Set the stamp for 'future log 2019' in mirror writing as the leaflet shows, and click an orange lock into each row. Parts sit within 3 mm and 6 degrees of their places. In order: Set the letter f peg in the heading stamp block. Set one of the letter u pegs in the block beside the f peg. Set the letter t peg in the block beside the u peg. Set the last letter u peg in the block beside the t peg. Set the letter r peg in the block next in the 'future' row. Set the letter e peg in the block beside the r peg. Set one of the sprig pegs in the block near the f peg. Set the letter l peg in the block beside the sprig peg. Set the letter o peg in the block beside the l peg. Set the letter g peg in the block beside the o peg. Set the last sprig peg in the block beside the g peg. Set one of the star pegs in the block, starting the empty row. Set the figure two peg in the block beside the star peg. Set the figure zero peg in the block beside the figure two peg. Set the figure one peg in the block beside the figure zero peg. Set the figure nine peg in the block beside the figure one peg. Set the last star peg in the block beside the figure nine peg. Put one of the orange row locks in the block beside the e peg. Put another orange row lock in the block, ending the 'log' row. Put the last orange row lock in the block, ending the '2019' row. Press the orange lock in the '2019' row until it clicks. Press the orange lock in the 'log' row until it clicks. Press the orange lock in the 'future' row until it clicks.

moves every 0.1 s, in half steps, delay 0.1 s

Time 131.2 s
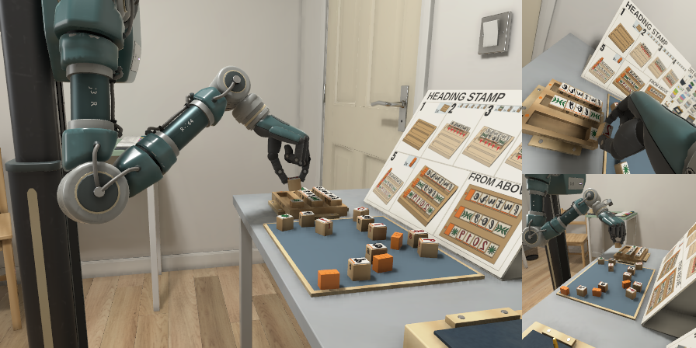C511 R519543460516599503599484507011t515528624i515564625m507545563r490543556l478542551e434539405

R499514525502480498500
R499508515502490498500
hold
hold
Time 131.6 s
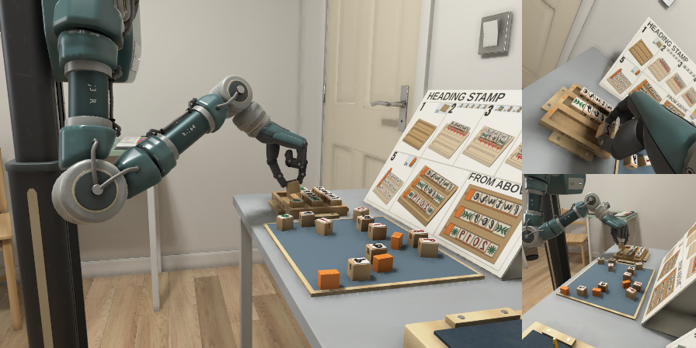C511 R519546464517598506596482520011t515528624i515564625m507545563r490543556l478542551e434538403

R498500500500500500500
hold
hold
R500512502500502500500
R502522502500504500500
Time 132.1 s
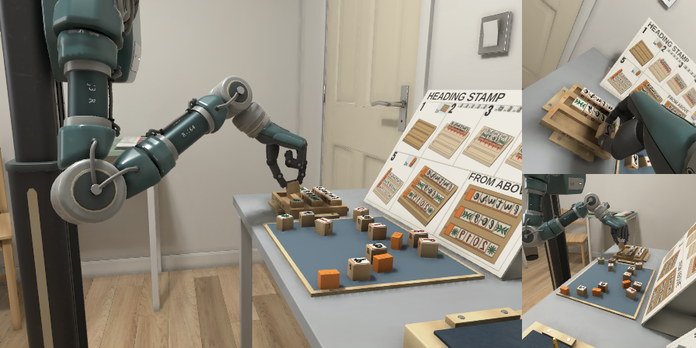C511 R519546464517598506596482520011t515528624i515564625m507545563r490543556l478542551e434538403

R500524502500504500500
R498520500
R498514502
R498510502
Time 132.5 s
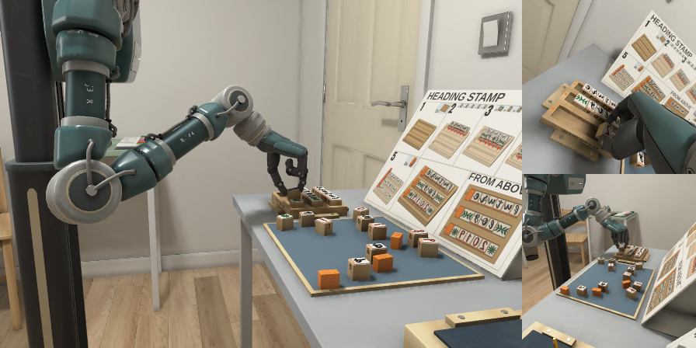C511 R519551464516598506597483518011t515528624i515564625m507545563r490543556l478542551e432538403

R496506501t501521493
R494504499498500500500
R500504498496500509500
R506506497496500519500
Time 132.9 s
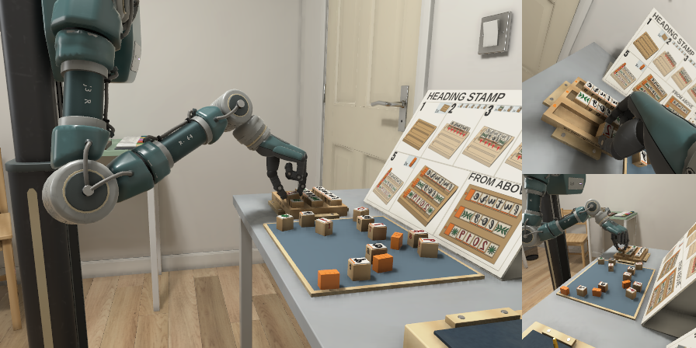C511 R519552464516599505597484518011t515529624i515564625m507545563r490543556l478542551e432539404

R508508498496500523500
R508508498496500519500
R504506497496500513500
R501504496
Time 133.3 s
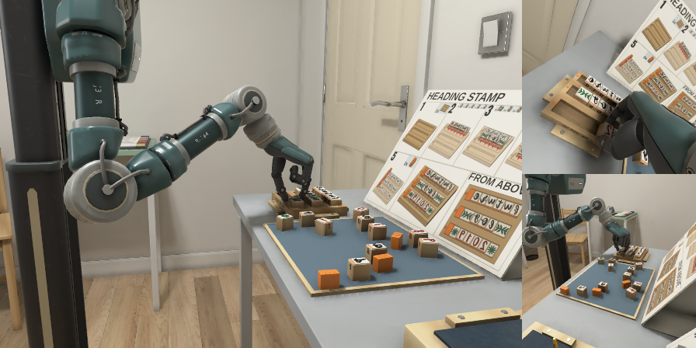C511 R520554463501600502598499518011t514529624i515564625m507545563r490543556l478542551e439539406

hold
hold
hold
R496502501t501510497i502489497
Rt500501500i500500501
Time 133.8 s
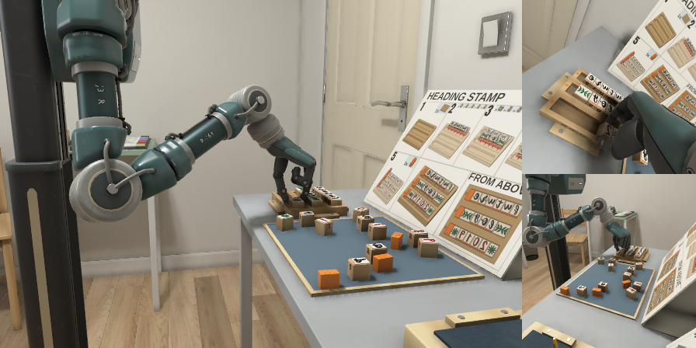C511 R520555463500600502598500518011t515529624i515564625m507545563r490543556l478542551e439539406

Rt500499500i500501500
R496500501t500498500i500501500
R496498501t500498500i500502499
R496494501t500497500i500502500
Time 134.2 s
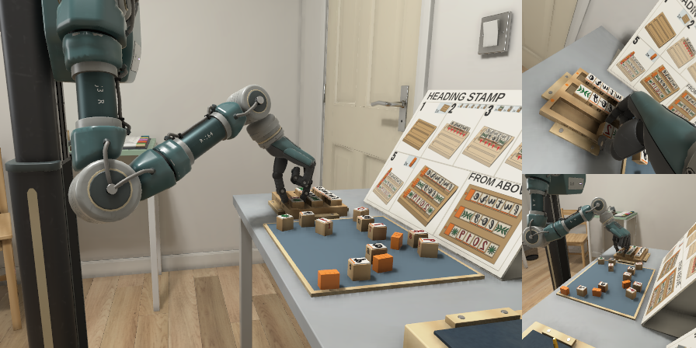C511 R520555463500600502598500518015t514526624i515567626m507545563r490543556l478542551e439539406

R498488500t500498500i500502500
R498484502t500499500i500501500
R498476502i500501500m500499504r500499502l500499501
R498470502m500499506r500498506l500500503
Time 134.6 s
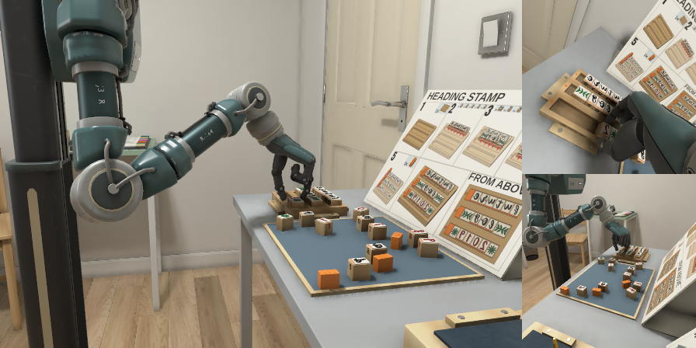C511 R520551463500600502598500518017t514525624i515569626m507545563r490543556l478542551e441539406

R506470497500496500500m500500506r500499504l500499504
R515474493500492500500m500500504r500497504l501498506
R531480484500486500500r500498504e538484474
R548486474500480500500m499500502
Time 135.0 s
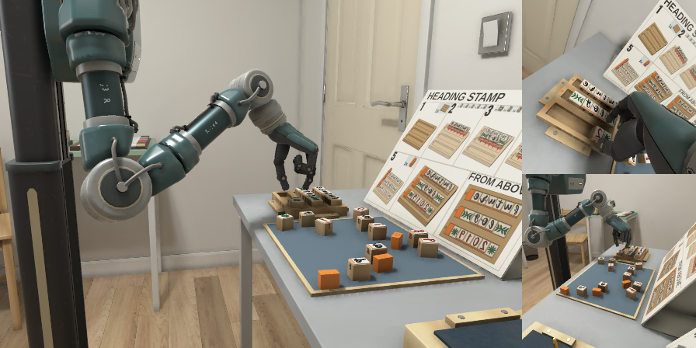C511 R522546461499600502598500522017t514525624i515569626m507544569r490540561l478540557e447537404

R566492465498470500500m499500502l500500502
R579496458500464500500r500500502
R581500458500464498500m500500502
R576506461500468498500m500500502
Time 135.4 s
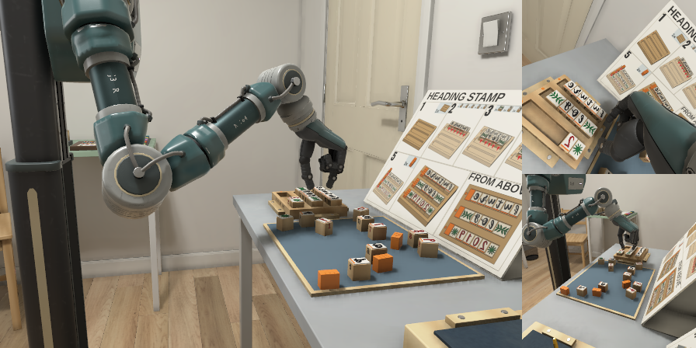C511 R538545453499600501590501544017t514525624i515569626m506544571r490540565l478539559e458530395

R561510468502474498500m500500502r500501501
R546512475502480498500
R529510482500486498500m500500501
R517508491500492500500
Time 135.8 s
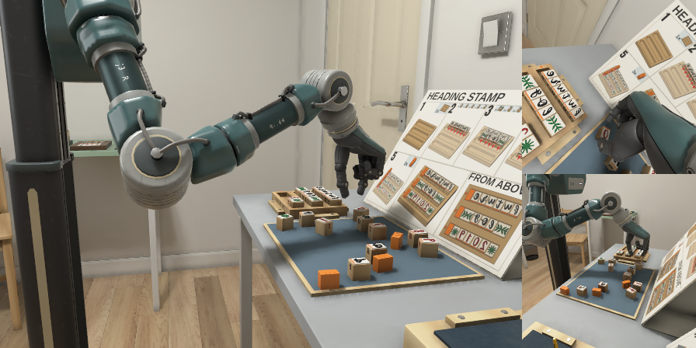C511 R550547447500600501581500559017t514525624i515569626m506544573r490540566l478539559e465526392

R506504497500496500500
Rm500500501
R498500502
hold
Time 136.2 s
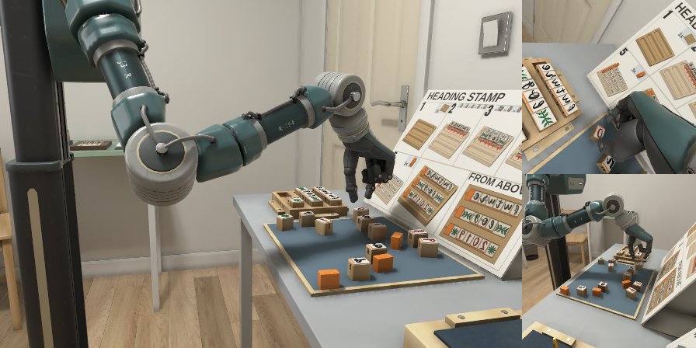C511 R552548446500600501579500561017t514525624i515569626m506544574r490540566l478539559e466525392

Rt501498501i500501500
R496508503500502500500
R494518503500504500500
R494524501
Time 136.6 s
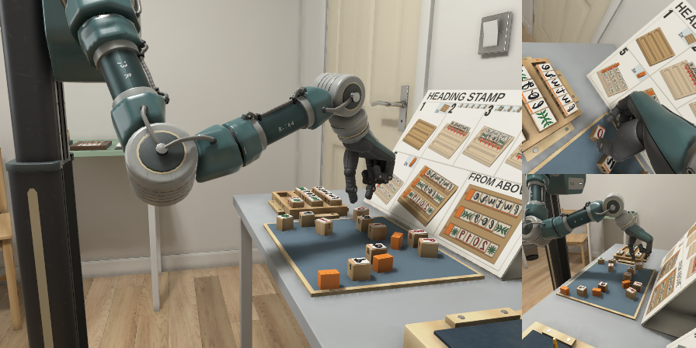C511 R552550446499600501580500560019t515523625i515570626m506544574r490540566l478539559e465526392

R496524501
R498522500
R498516502
hold
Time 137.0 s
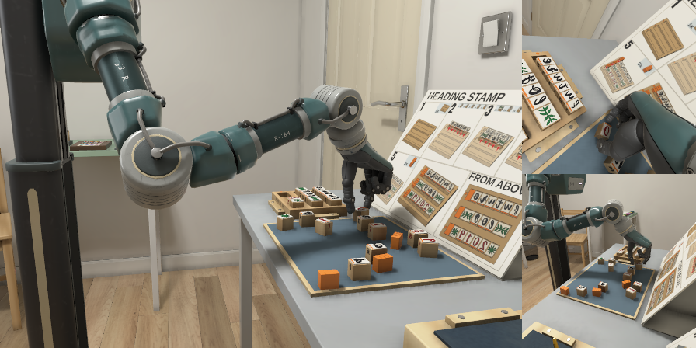C511 R552555446499600501580500560019t515523625i515570626m506544574r490540566l478539559e463527393

hold
hold
R498500500t500507500i500494500
hold
Rt500507500i500493500
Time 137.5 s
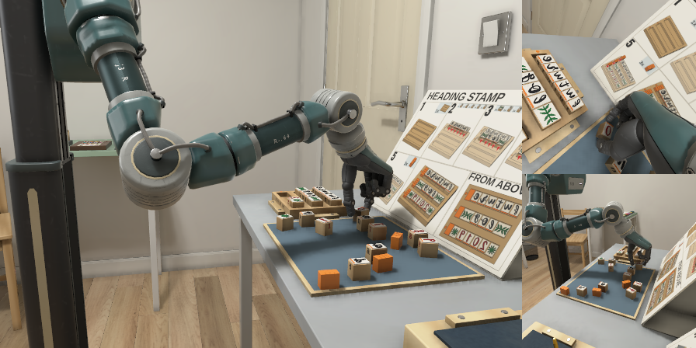C511 R552556446499600501580500560015t515526625i515568626m506544574r490540566l478539559e463527393

Rt500502499i500497499
Rt500509497i501490497m500500499r500500499
Rt501517494i502483494m500500497r500500497l501500497
Rt502523492i503478492
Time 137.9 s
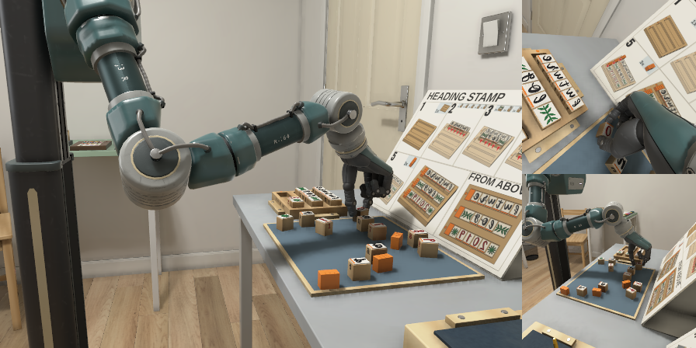C511 R552556446499600501580500560011t515529624i515564625m506544573r490540565l479539559e463527393

Rt502522493m500500497r500500497
R498494502m500500497r500500497l500500498
R498486502m500500497l500500498
R498474500m500500497r500500497l500501498
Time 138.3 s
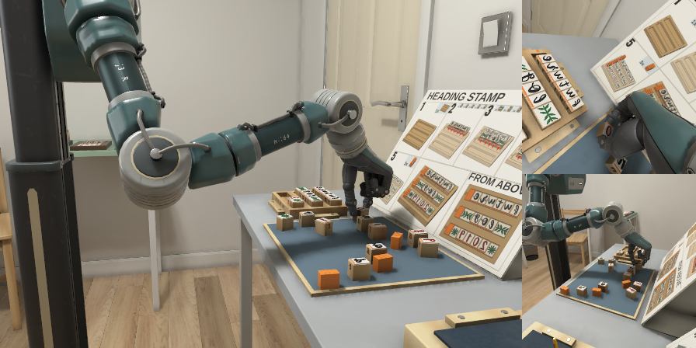C511 R552554446499600501580500560010t515529624i515564625m506544569r490540561l479540555e463527393

R498462500
R496458503500498500500m500500497r500501497l500501498
R493464505500492500500
R491470506500482500500m500500497r500501498l500501498
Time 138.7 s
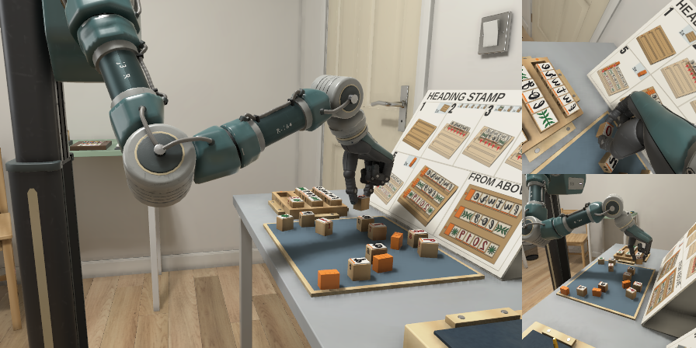C511 R551547446500600501579500561010t515529624i515564625m506544567r490541559l479541553e466525392

R486476511498468502500
R478484514498454502500m500501497r499501498l500501498
R473492519498440502500e524482495
R469496520497432505500e529482503
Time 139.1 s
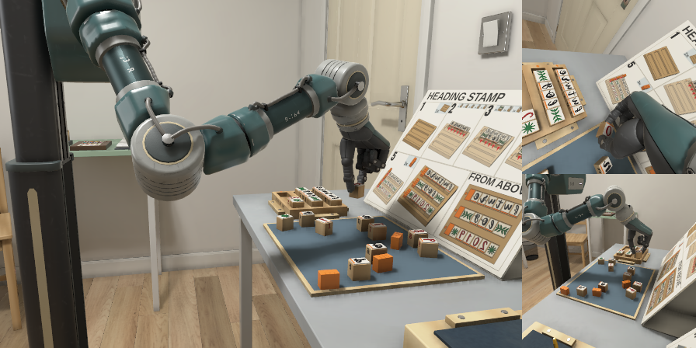C511 R547543449498600499554502584011t515529624i515564625m507545563r490542556l478542551e470521389

R468496523496430503500
R468496523496430501500
R468496523494430501500
R468496523494430501500
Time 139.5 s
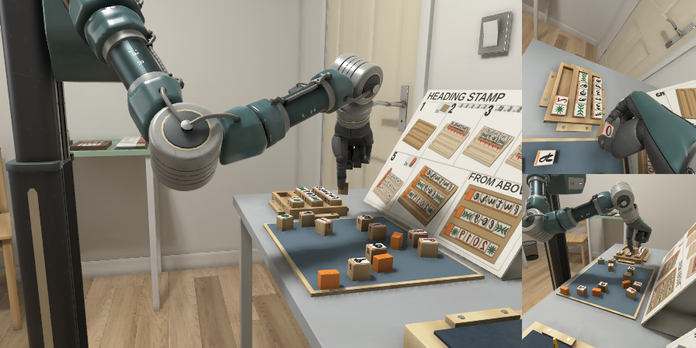C511 R541543453499600494505506600011t515529624i515564625m507545563r490542556l478542551e477517391

R468496523496430501500
R468496523496430501500
R467496521496430499500e538478519
R468496523496430499500e542462504
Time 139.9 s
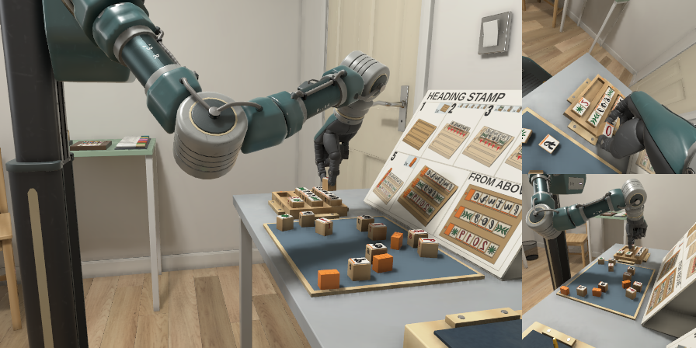C511 R535542457503600491460509591011t515529624i515564625m507545563r490542556l478542551e485513395

R467496521496430499500e546448497
R469496518498432498500e544444498
R467498519497432496500e543446502
R467498521497430496500e542446508
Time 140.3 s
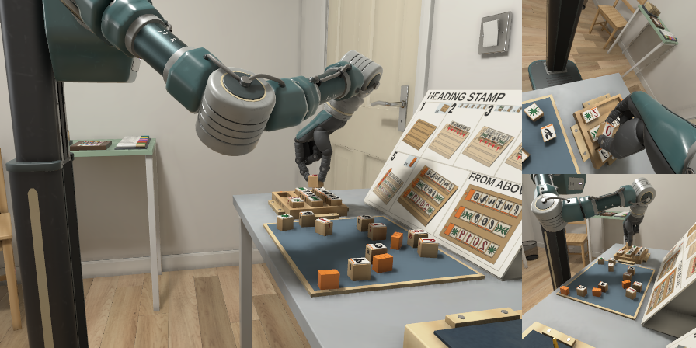C511 R529542461510599492420513559011t515529624i515564625m507545563r490542556l478542551e494502395

R467496521497430496500e538452515
R469500518499434496500e534454516
R469506518500438498500e532454516
R474512515500446498500e522474518
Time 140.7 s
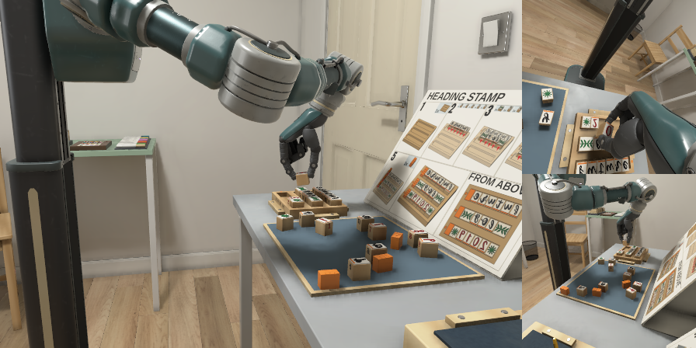C511 R522542466517599497402517512011t515529624i515564625m507545563r490542556l478542551e502492398

R480516512502456498500e514488518
R483516509502470498500e511488512
R489512506500482500500e508488509
R493508503500490500500e505494505
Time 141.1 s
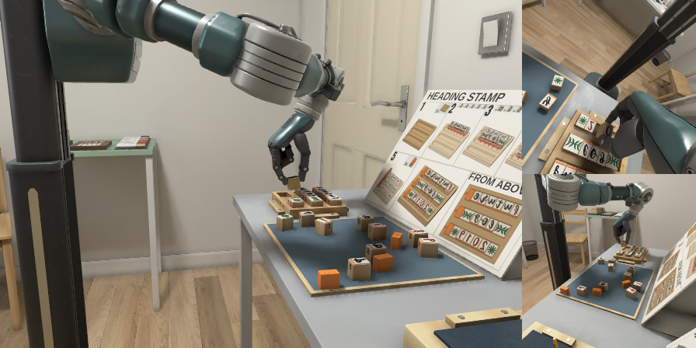C511 R519546468518598502403519483011t515529624i515564625m507545563r490542556l478542551e504489401

R496502503500496500500
hold
hold
hold
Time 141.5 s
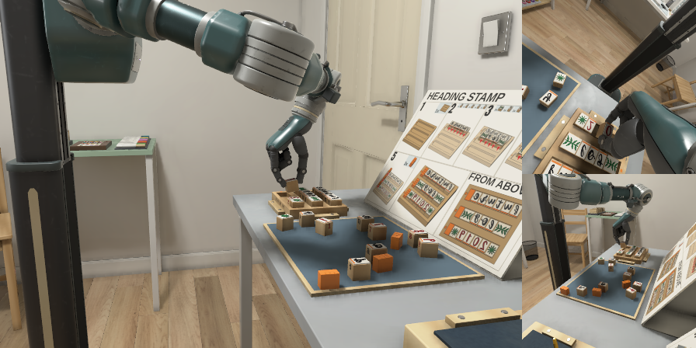C511 R518546468518598503404518480011t515529624i515564625m507545563r490542556l478542551e505488401

R498506502498500500500
R498512500496498501500
R498516500
R498516500
R498514500
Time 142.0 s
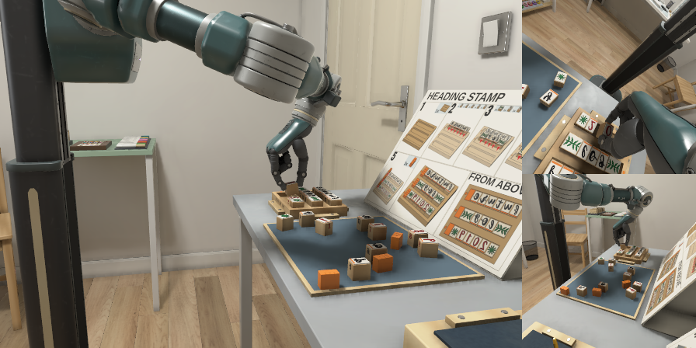C511 R518549468517598501404517479011t515529624i515564625m507545563r490542556l478542551e505490402

R498510500
R494506501
R494504499498500502500
R498504498498500511500
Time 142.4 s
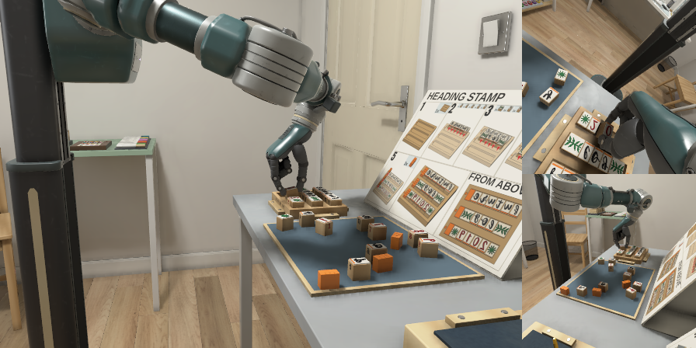C511 R518551468517599501404517479011t515529624i515564625m507545563r490542556l478542551e504491403

R506506499496502519500
R508508498496502521500e511494524
R507508497496500519500e514484522
R506504497496500511500e509488515
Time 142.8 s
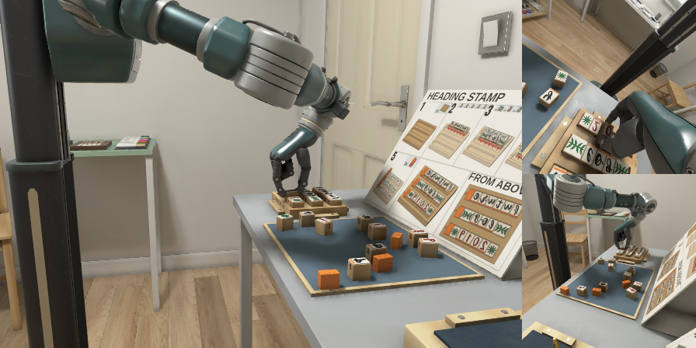C511 R519553467504600498402504479011t515529624i515564625m507545563r490542556l478542551e506490407

R502504498499500504500
hold
hold
hold
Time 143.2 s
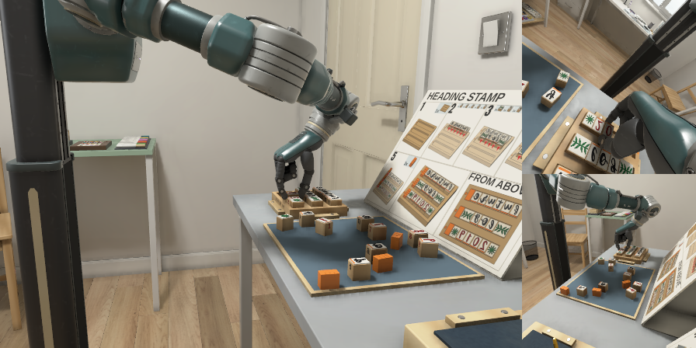C511 R519554467500600498402500479010t515529624i515564625m507545563r490542556l478542551e507489408

R496500499t500511497i502489497r500501500
R495500497t500499500i500499500r500500499
R495500497i500501500r500499500
R496498499t501499500i500502500r500499500
R496496501t501499500i500502500
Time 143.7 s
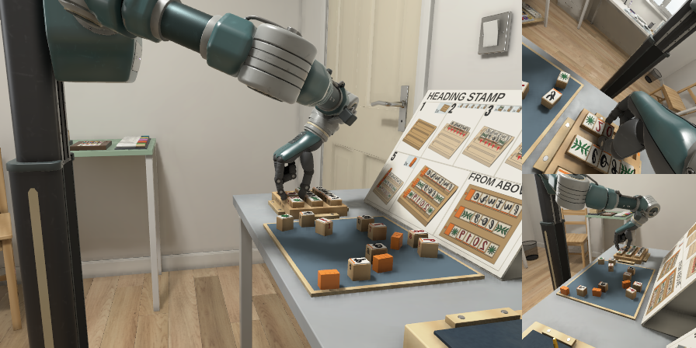C511 R519554466501600498402500479014t515527624i515566625m507545563r490541556l478542551e506489407

R498492502t501498500i500503500r500501500
R498488502t500498500
R498484502m500499502r500500502l500499501
R498476500m500499506r500499506l500498504e507480497
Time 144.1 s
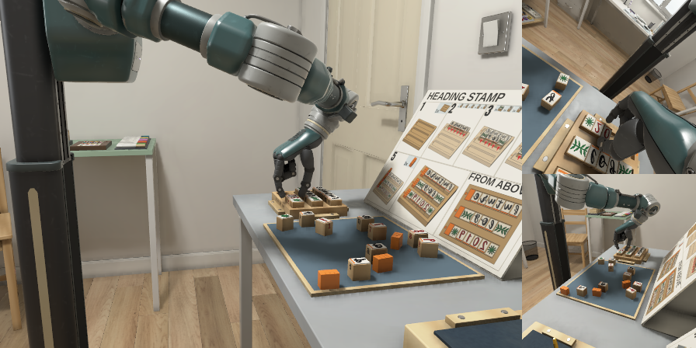C511 R519552466501600498402500479017t515525624i515569625m507545563r490542556l478542551e507489407

R498470500m500498507r500499505l501497504e511466494
R499470494500506500500m500499507l501499505e508470490
R501474485500514500500m500500505r500500502
R506482470500526500500r500500502l500500503
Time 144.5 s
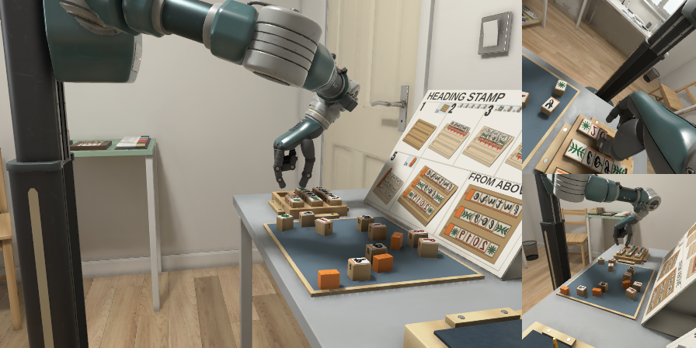C511 R520545464501600498401500486017t515525624i515569626m507543572r490541562l479540557e508483403

R512488455500540500500m500500502r500500502
R516494436500556500500m500500502r500500502l500500502
R522496422502566498500r500500502
R522498416502572498500r500500502
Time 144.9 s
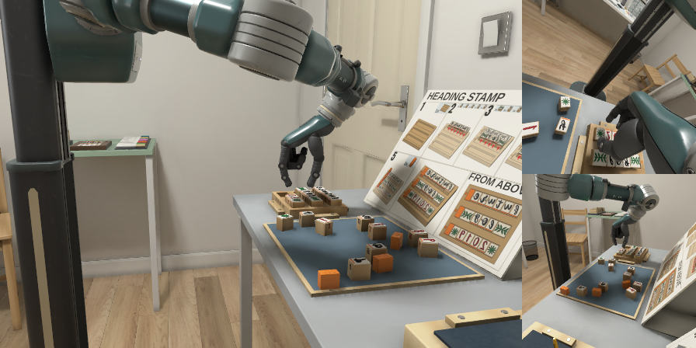C511 R523544451500600498403501522017t515525624i515569626m507543574r490541564l478539559e500482388

R520502417500572498500l501500501
R520506423500566498500
R519510431500560498500
R515514442500550498500
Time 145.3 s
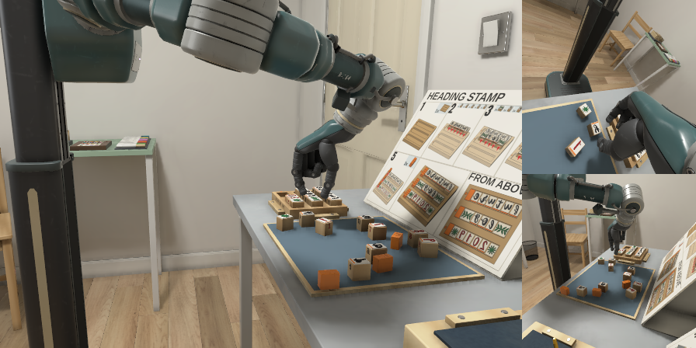C511 R528545434500600498425501567017t515525624i515569626m507543574r490541566l479539560e488480372

R512514455500540498500
R506512470500526498500
R503510483500516500500
R501504494
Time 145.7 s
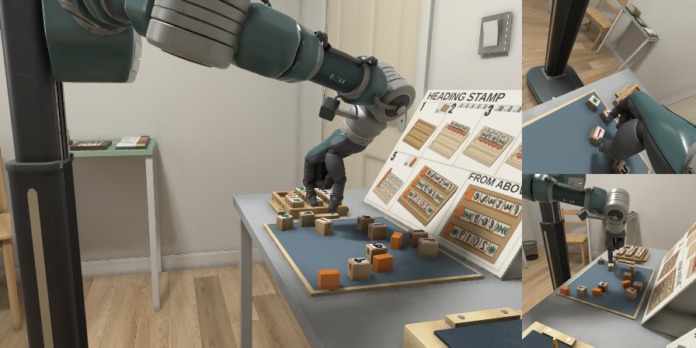C511 R531548426500600498442501582017t515525624i515569626m507543574r490541566l479539560e483479367

hold
hold
R496508503502502498500t500498500i500501500
R496520503
R496526503i500501500
